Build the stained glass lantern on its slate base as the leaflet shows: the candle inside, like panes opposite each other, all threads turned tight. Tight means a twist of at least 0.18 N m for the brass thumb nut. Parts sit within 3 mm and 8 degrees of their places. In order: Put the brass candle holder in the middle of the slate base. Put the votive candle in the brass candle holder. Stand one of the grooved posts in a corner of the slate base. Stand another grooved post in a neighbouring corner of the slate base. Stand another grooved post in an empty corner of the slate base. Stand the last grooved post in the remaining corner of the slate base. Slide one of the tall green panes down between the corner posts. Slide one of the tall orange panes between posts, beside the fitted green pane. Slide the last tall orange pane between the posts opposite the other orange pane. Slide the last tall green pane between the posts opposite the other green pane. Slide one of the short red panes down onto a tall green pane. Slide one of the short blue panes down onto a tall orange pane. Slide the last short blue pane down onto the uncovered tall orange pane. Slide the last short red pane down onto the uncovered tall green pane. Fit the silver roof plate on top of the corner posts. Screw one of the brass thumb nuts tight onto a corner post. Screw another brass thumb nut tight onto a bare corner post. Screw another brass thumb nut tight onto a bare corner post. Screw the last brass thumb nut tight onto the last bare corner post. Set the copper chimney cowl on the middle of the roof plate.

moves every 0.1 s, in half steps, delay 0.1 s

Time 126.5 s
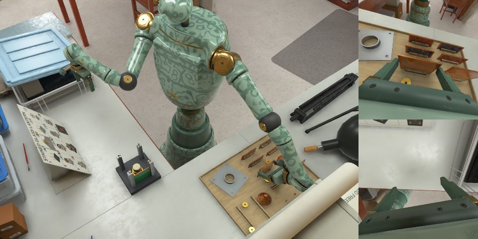C550 R364778543499600500423499564110e427751521 L596825441455560566583500556097e587748452

L500498500501500502508
hold
hold
hold
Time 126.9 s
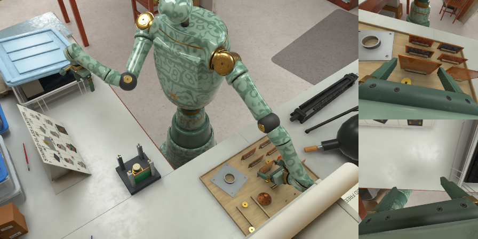C550 R364778543499600500423499564110e427751521 L596825441454560566583501556105e586750452

hold
L501482502
L500462500
L502450499497500499500
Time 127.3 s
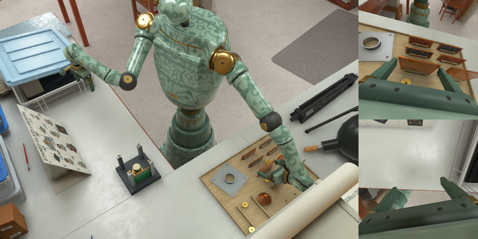C550 R364778543499600500423499564110e427751521 L596821441454560566583501556105e589742450

L503446501496502501500
L502448503489508505500
L501456504478514507500
L499466503472518509500
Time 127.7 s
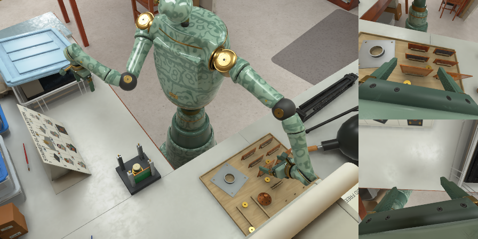C550 R364778543499600500423499564110e427751521 L596811441457565563586508551105e600725455

L501476502472522509500
L501484502472522509500
L501488502472522509500
L502490503474524508500
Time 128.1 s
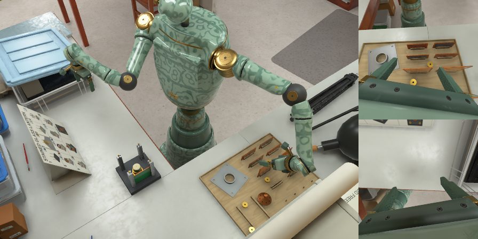C550 R364778543499600500423499564110e427751521 L597807441462575554592523533105e608716464

L502492503474526508500
L502492503473526506500
L502494503474524505500
L502494503476526504500
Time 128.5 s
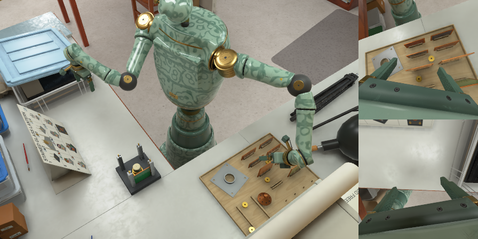C550 R364778543499600500423499564110e427751521 L597805442469583545595531509105e613711471

L501496502475528502500
L501496502475528502500
L502496503477528501500
L504496502477528501500
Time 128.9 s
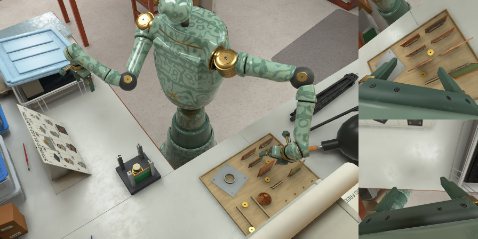C550 R364778543499600500423499564110e427751521 L598804442476591535593531483105e616707478

L504496502477528501500
L502496503478530500500
L501496502480530499500
L501498502479530497500
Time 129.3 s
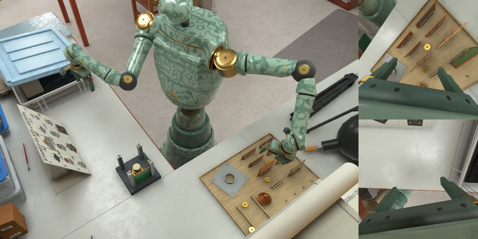C550 R364778543499600500423499564110e427751521 L598804442483595524587526458105e618704483

L504498502481530496500e508490531
L502498503481530496500
L502498503481530493500
L504500502483532492500
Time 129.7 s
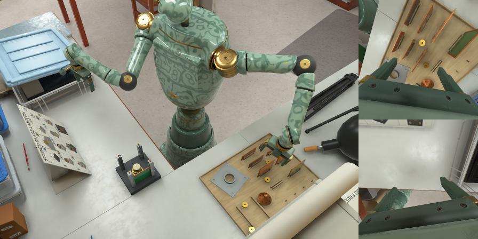C550 R364777543499600500423499564110e427751521 L599804443491599512575515436105e619702489

L503500501483532492500
L501504502484528494500
L501508502487524494500
L501512502491518494500
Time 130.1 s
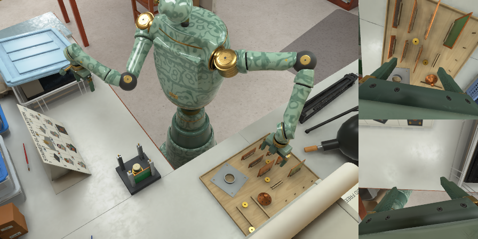C550 R364778543499600500423499564110e427751521 L599805443497600502560503420105e619700491

L501516502495510496500
L501514502
L500508500
L500504500
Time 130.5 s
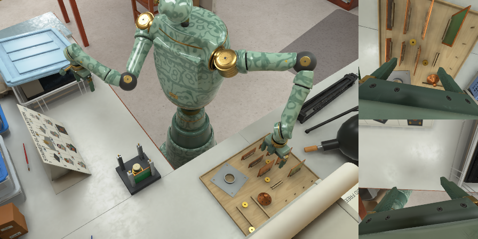C550 R364778543499600500423499564110e427751521 L599807443499600500556500417105e619700490

hold
hold
L500500500
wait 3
L500514500500500500460
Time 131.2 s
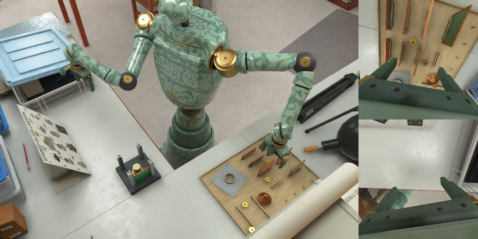C550 R364778543499600500423499564110e427751521 L599808443499600500556501417105e619701490

L498530501500502500460
L497546499500502500460e498528475
L499554498499500498471e498534475
L500548500e495526474
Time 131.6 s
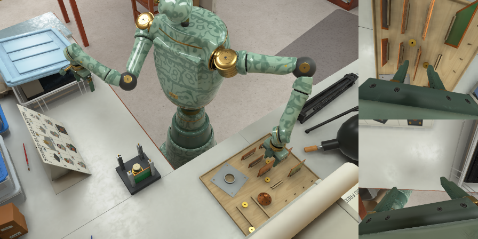C550 R364778543499600500423499564110e427751521 L599817443499600500556500417036e618706485

L501532502
L499516503500500500500
hold
hold
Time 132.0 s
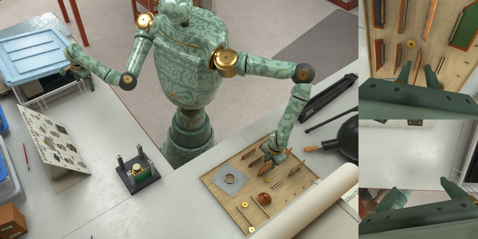C550 R364777543499600500423499564110e427751521 L599822443500600500556500417036e618708482

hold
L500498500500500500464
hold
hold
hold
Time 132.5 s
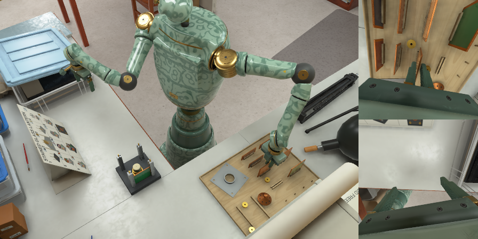C550 R364778543499600500423499564110e427751521 L599822443500600500556500417002e618708482

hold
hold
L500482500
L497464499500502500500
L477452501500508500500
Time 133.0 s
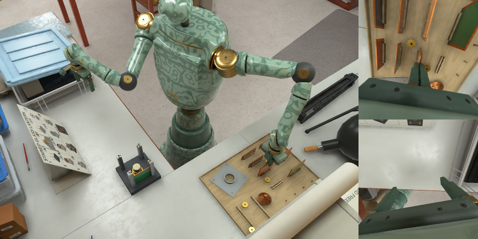C550 R364777543499600500423499564110e427751521 L599818443500600500555500417002e618706484

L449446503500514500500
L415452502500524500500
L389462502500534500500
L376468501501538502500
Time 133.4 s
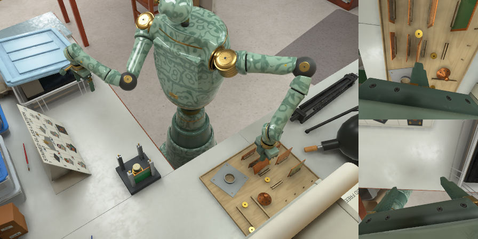C550 R364777543499600500423499564110e427751521 L582808443500600499540499408000e617703483

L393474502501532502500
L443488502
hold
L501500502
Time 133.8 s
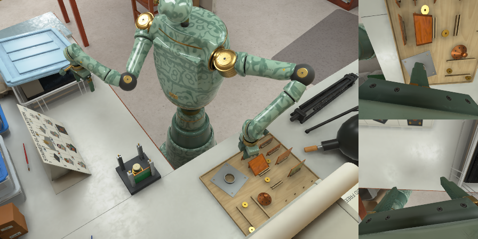C550 R364778543499600500423499564110e427751521 L568805444500600500527500404000e615705476

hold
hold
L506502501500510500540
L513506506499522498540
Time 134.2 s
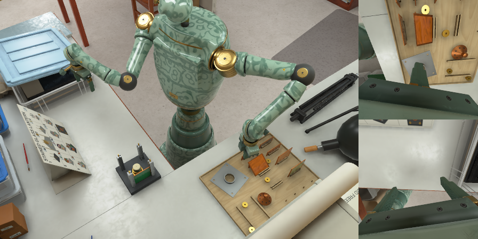C550 R364778543499600500423499564110e427751521 L568805444499600500524500403006e615705477

L523512509496538498540
L531518511496552498540
L537520512495562496540
L538522513497568495534
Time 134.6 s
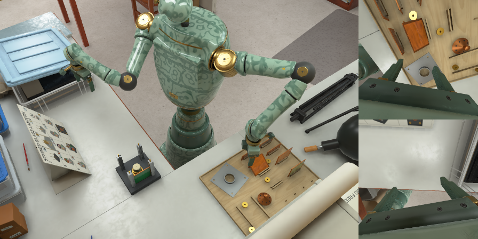C550 R364778543499600500423499564110e427751521 L574808446501600497488497401086e615702478

L539522515497570495500
L539522515497568495500
L539520515497566492500
L538522513497564492500
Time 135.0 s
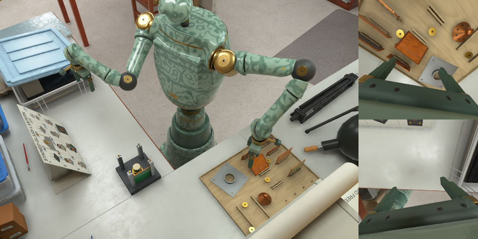C550 R364778543499600500423499564110e427751521 L583813449503600494440497420110e614699477

L531526511498554494500
L526530509499542496500
L515528504499526498500
L506524501499510498500
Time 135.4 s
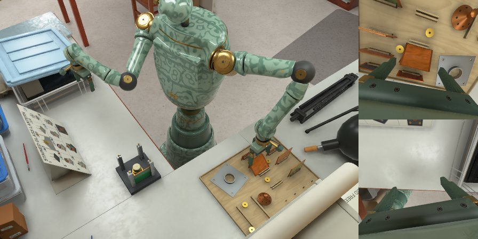C550 R364778543499600500423499564110e427751521 L588820450504600491418498443110e613700474

L500516500
L498508501
L501504502
hold
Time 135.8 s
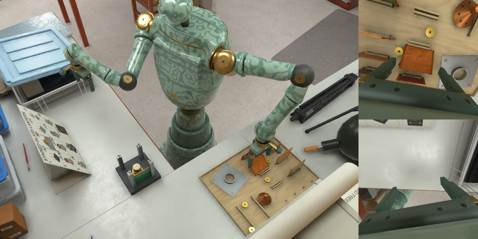C550 R364778543499600500423499564110e427751521 L588822450504600491417498444110e613703473

hold
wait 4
L500518500
L500534500
L499538498
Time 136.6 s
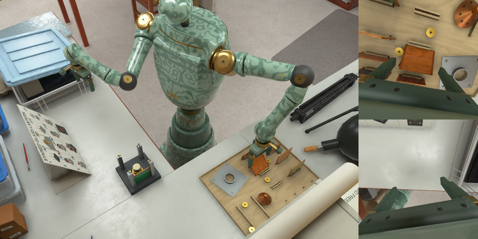C550 R364778543499600500423499564110e427751521 L588825450504600491418498443110e612706471

L499534498
L498520501
hold
L501498502499500498500
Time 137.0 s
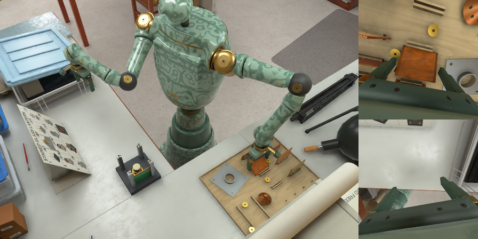C550 R364778543499600500423499564110e427751521 L588831450504600491418498443110e611710468

hold
hold
L500500500
L500504500
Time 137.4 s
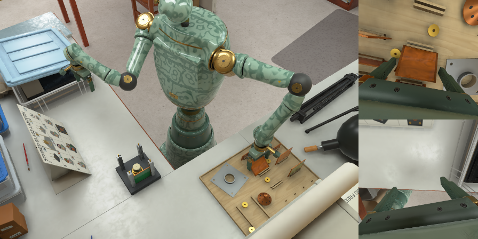C550 R364778543499600500423499564110e427751521 L588831450505599491418499443110e611710468

L500506500
L500506500
L500506500
L501504502
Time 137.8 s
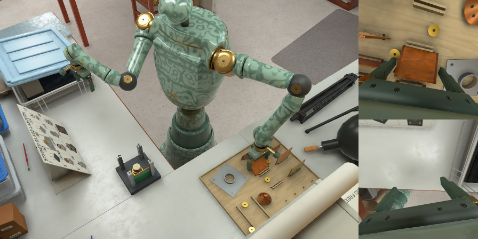C550 R364778543499600500423499564110e427751521 L588832450505599491418499443110e611711467

L501502502
hold
hold
L500498500500500500460
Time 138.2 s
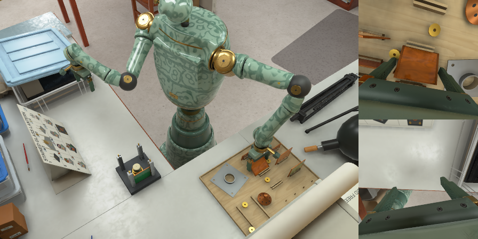C550 R364778543499600500423499564110e427751521 L588833450505599491418499443110e611711467

L500498500500500500460
L500500500500500500460
L500500500500500500490
L500500500500500500490
L500500500500500500490
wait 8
L500482500
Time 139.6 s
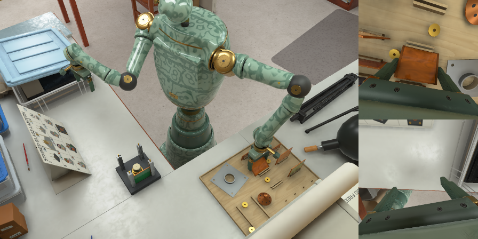C550 R364778543499600500423499564110e427751521 L588833450505599491418499443097e611711467

L503464501503500501500
L507456500512500507500
L507458496522500514500
L506466491527500518500e498474504
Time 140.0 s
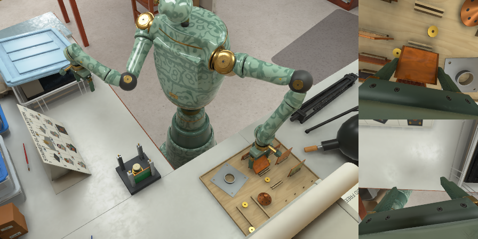C550 R364777543499600500423499564110e427751521 L589825450502600497418500443097e611703470

L507476488528500520500e502492506
L507480488529500522500
L506480491532500522500
L506480491532500522500
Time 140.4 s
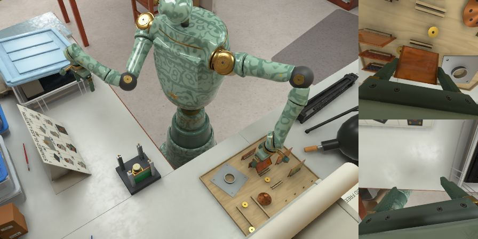C550 R364778543499600500423499564110e427751521 L590820448487597518418500443097e611704470

L506482491532502522500
L508482490532502522500
L509482492532500522500
L509484492532500522500
